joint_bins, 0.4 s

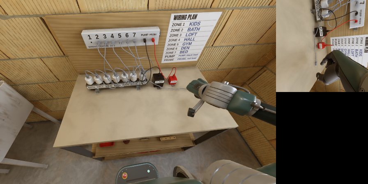R joints 112 97 -124 140 33 -68 21, 403 -372 137, 14 -60 -79, 94 34 -9, 17, tips 15 25 124, 15 69 125, 6 44 74, -10 40 66, -21 39 59. Torso joints 748. Base. Head -9 52. Camera 124 -17 583, 61 -9 -79, -15 -99 0

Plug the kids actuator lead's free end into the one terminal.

110 87 114 85 92 111 201 45 128 128 128 128 128 128 128 128 128 128 128 128 128 128 128 128 128 128 128 128 128
